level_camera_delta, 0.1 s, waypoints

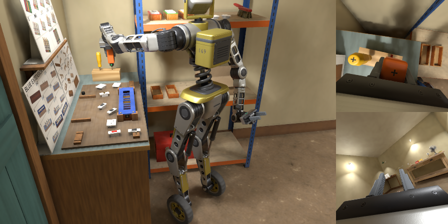R 531 724 1310, 43 -49 -76, -78 22 -59, 40. L -393 488 1753, -3 92 40, 100 0 6, 42. Base. Camera 1504, 0 47 88, 100 1 0

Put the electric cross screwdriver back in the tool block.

R500500500500500500500 L501507500501500500490 B500500500
